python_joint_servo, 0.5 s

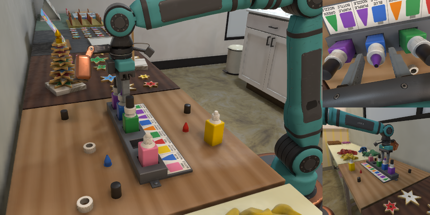R joints -3 8 94 0 78 -14, 734 31 109, 0 0 -100, -29 96 0, 47. Base. Camera 717 821 454, -11 -89 -44, -99 12 2
arm.servo_j([-0.047, 0.136, 1.639, -0.002, 1.367, -0.247])
arm.gripper.move(0.047)
base.move(0.000, 0.000, 0.000)

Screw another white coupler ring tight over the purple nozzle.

arm.servo_j([-0.046, 0.134, 1.641, 0.002, 1.363, -1.442])
